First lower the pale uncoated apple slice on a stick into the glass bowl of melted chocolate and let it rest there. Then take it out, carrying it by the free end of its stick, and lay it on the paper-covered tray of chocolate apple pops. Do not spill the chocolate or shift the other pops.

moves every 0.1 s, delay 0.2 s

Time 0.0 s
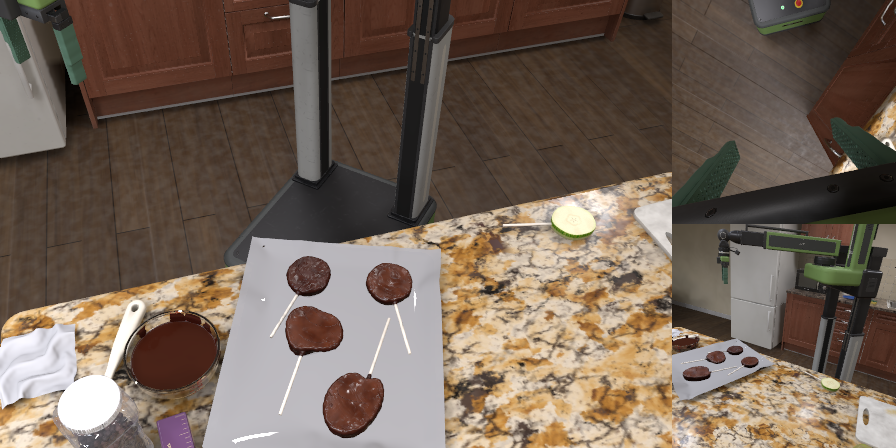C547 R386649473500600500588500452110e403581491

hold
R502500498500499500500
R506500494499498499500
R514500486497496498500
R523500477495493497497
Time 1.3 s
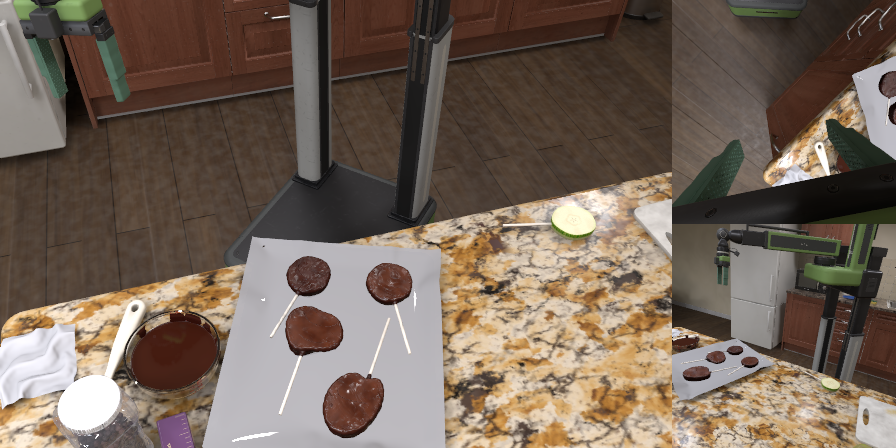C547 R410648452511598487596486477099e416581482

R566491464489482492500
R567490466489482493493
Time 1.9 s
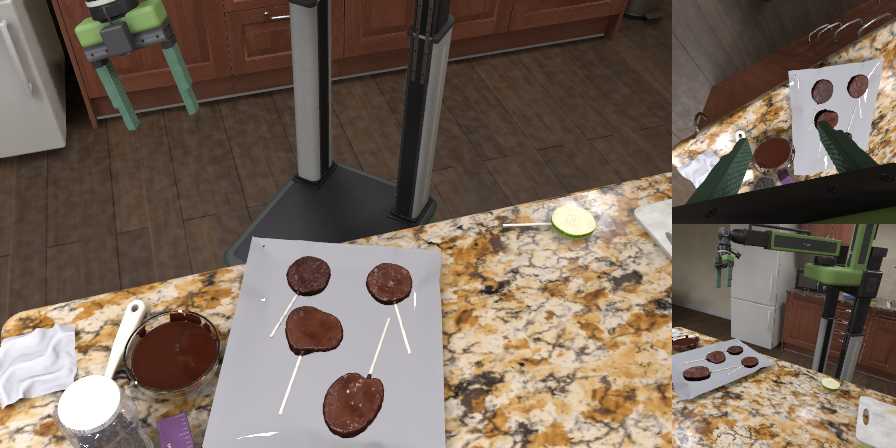C547 R441644435528593476596473510080e433581473

R571489481490481494500
R572489484490481495492
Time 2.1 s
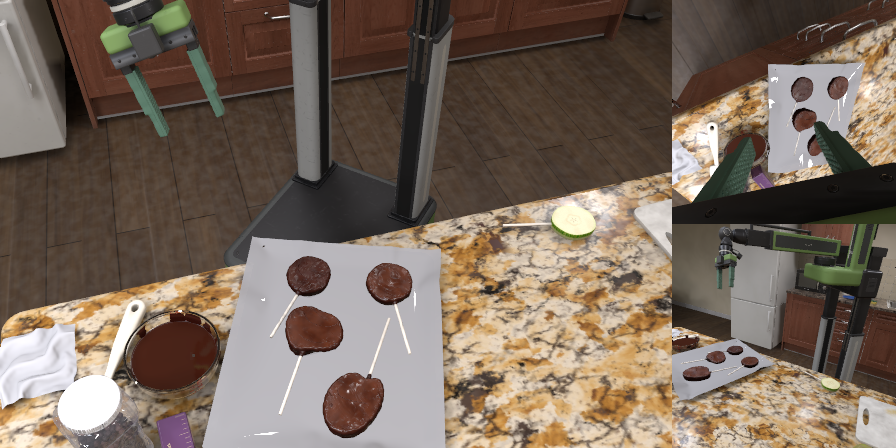C547 R452642431534591474593471521072e440581471

R573489488490480495500
R573489491491480496492
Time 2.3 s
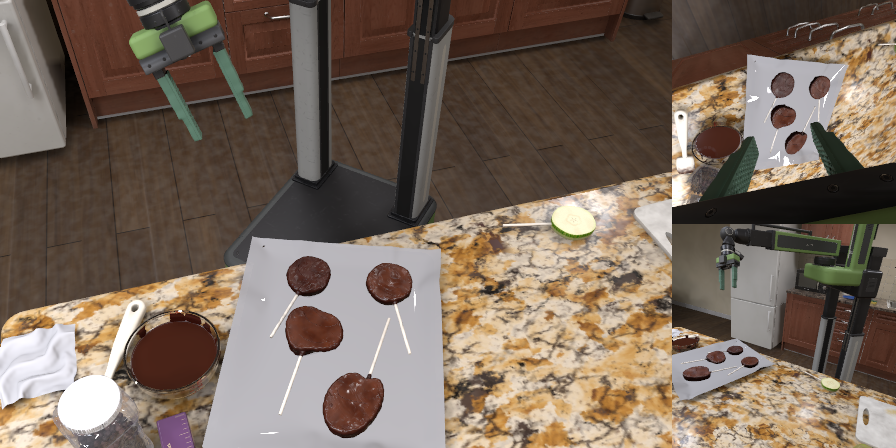C547 R464641427539588473590470532064e446581468

R573490495491480496500
R573492498491479497493
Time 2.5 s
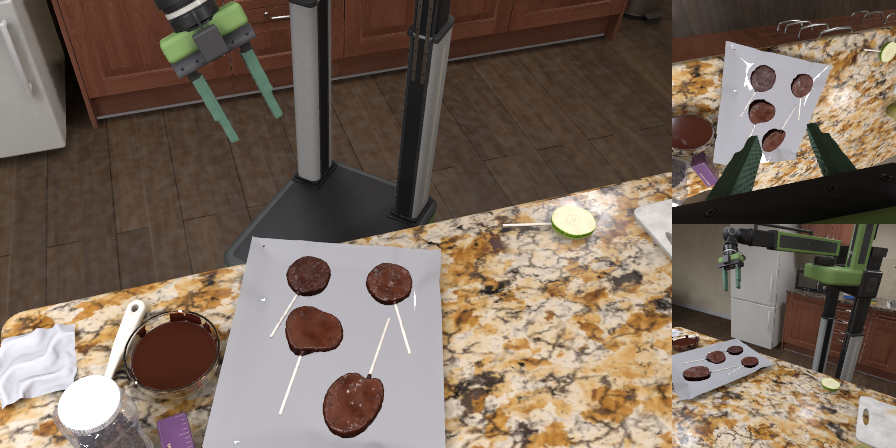C547 R476639425544586473585470543056e453581467

R574493501491479498500
R573495505492478499495
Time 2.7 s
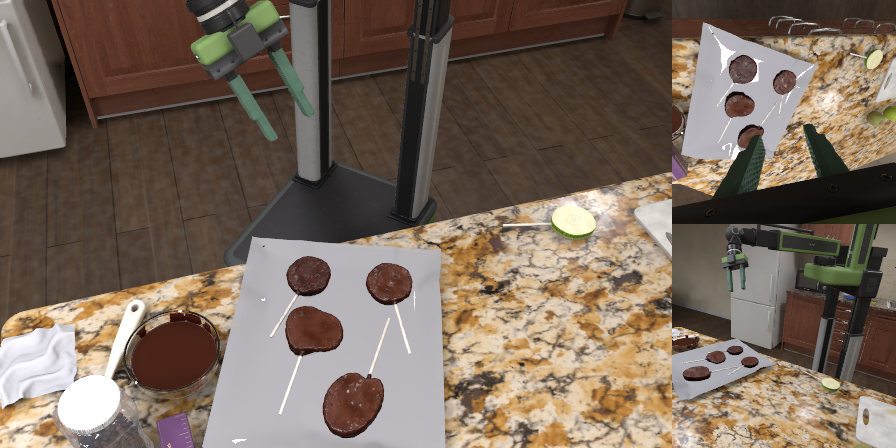C547 R487637424548584475579471554048e461581465

R573495508492478500500
R572496512492477500500
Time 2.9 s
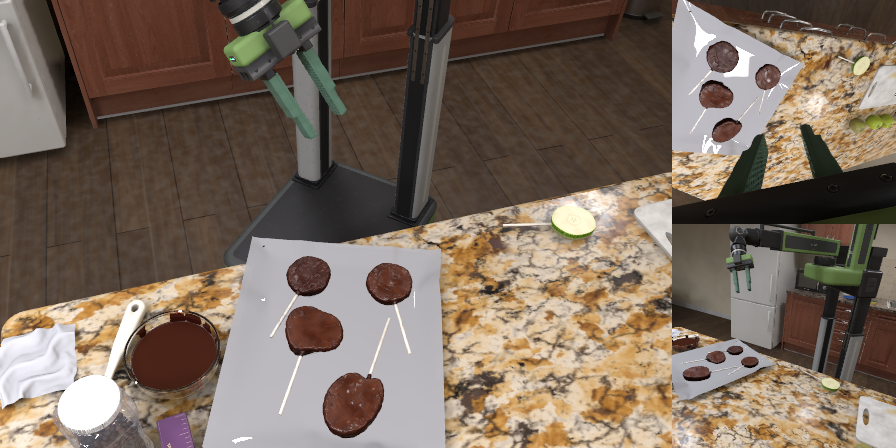C547 R499636424552582476572473564041e469582464

R572497515492477500500
R571497517492477500500
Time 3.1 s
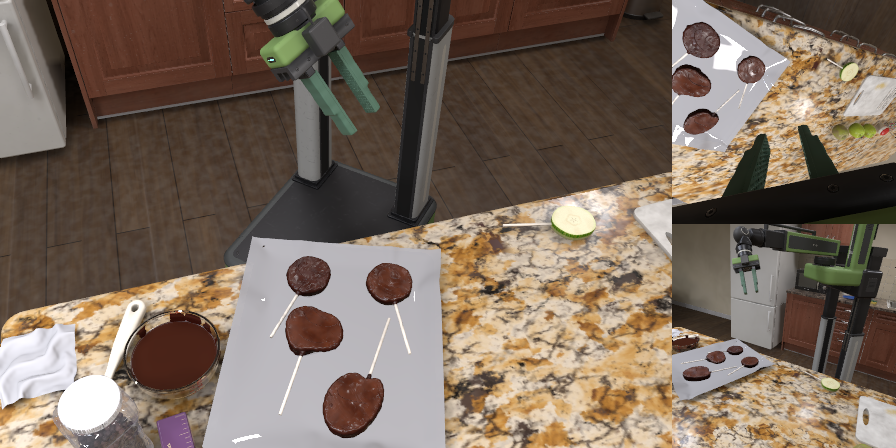C547 R511636425555581479564476573036e477582464

R571497519492478499500
R570496521492478499497
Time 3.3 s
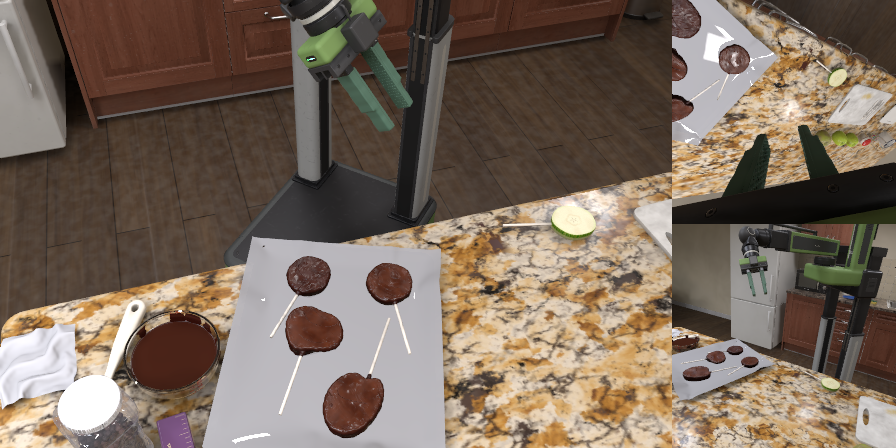C547 R523635427557580483554480582036e486582464

R569496524492478499497
R567496527492477499500
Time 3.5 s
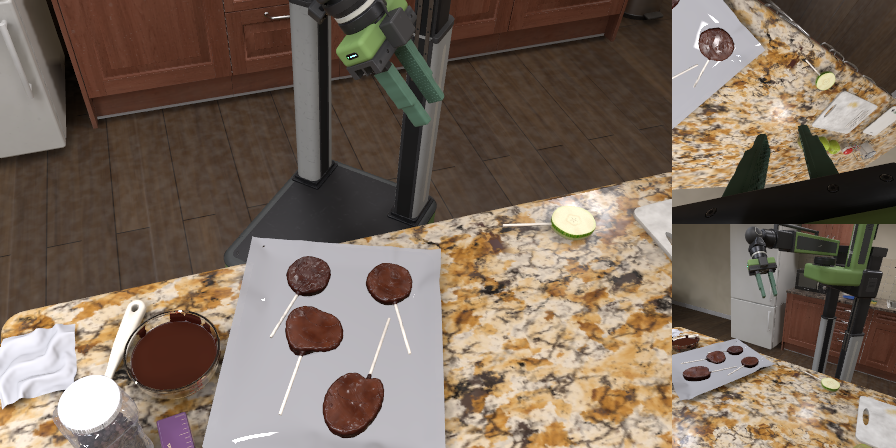C547 R534635430559580487543483589036e494582464

R565496528492478498500
R562496529493479498500
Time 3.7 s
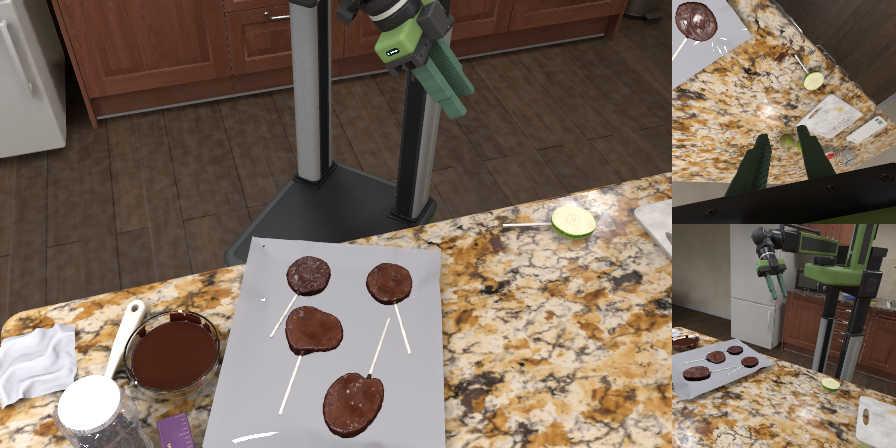C547 R545635434560579490532487594033e503582465

R555496528493481498500
R547497525494484498500
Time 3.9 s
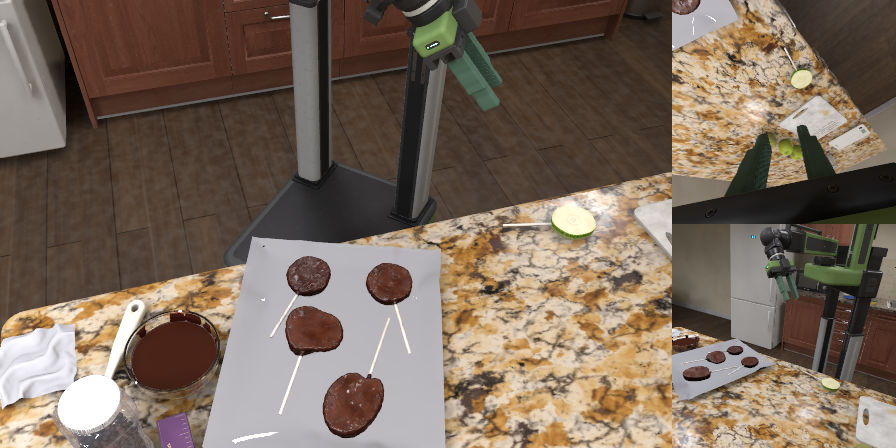C547 R556634438562579495519492598033e511581467

R535497520496488498500
R524498514497492498500
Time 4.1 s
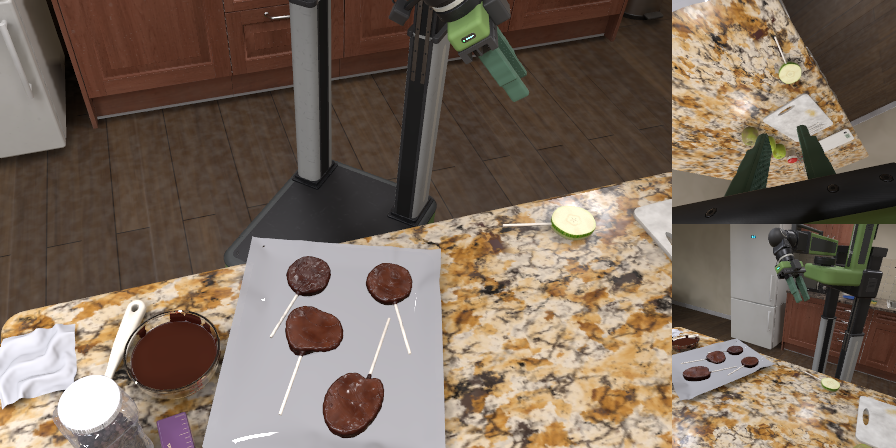C547 R566634443563578498508496600033e518581468

R514498508499495499500
R506499504499497499500
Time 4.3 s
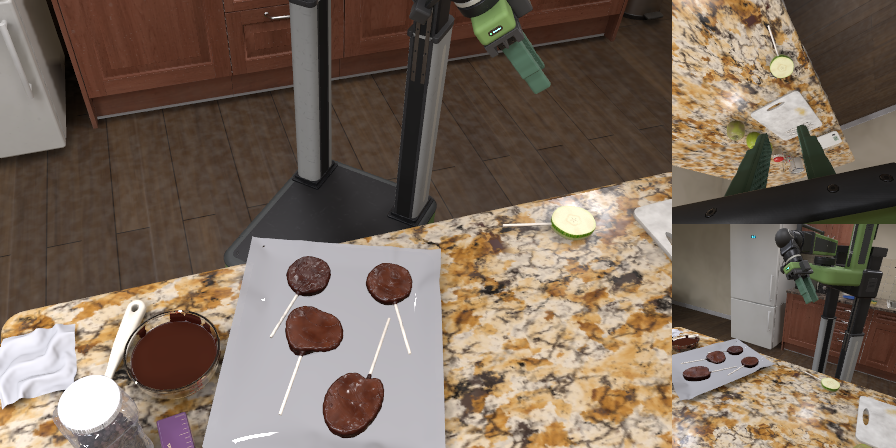C547 R573633447563577501500499600033e523581470

hold
hold
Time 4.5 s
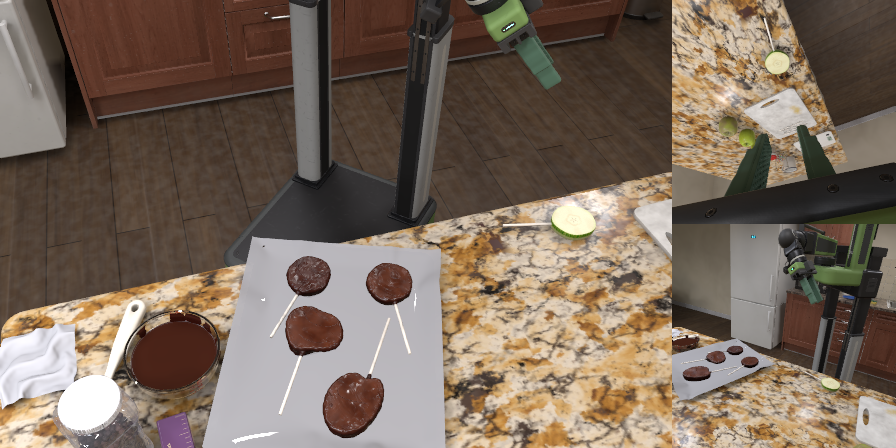C547 R575633448564577502497500600033e526581471

hold
hold
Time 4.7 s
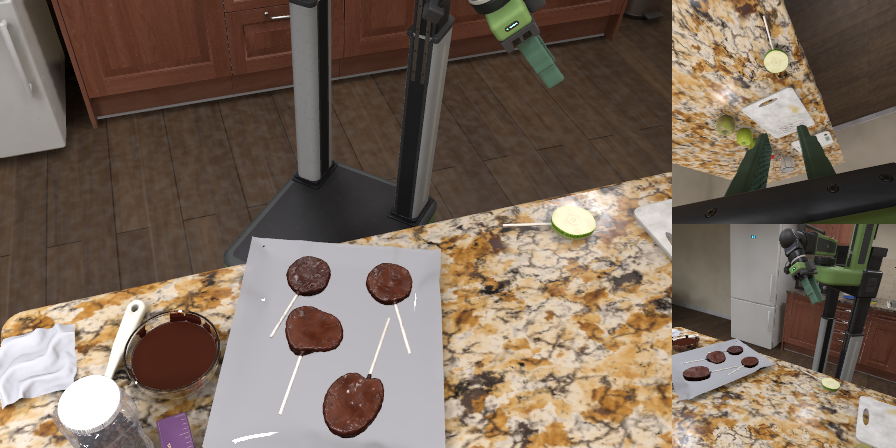C547 R576633449564577503495500600033e526581471

R500502500
R500506500e500506500
R500512500e500512500
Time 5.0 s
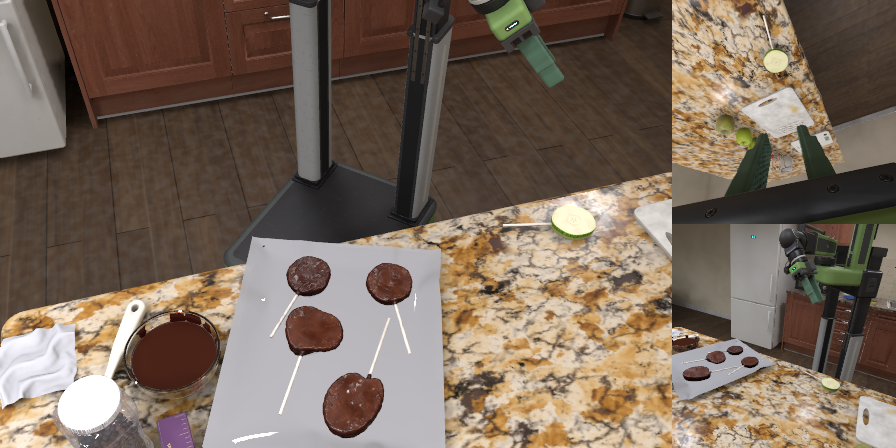C547 R576633449564577503495500600033e526581471

R500517499e500517500
R500523499e500522500
